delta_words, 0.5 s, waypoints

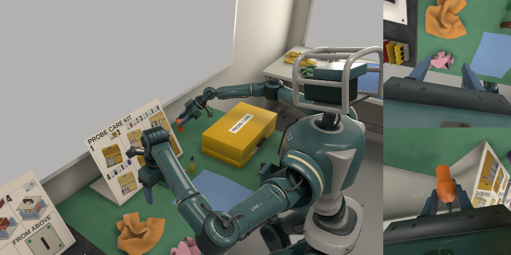R -57 837 1298, -71 68 -18, 26 1 -97, 38. L -104 705 685, -1 100 0, 59 1 81, 69. Base. Camera 1753, 0 56 83, 100 0 0

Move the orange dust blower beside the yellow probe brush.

R right 58 up 62 near 32 cw 14 close 3 L right 0
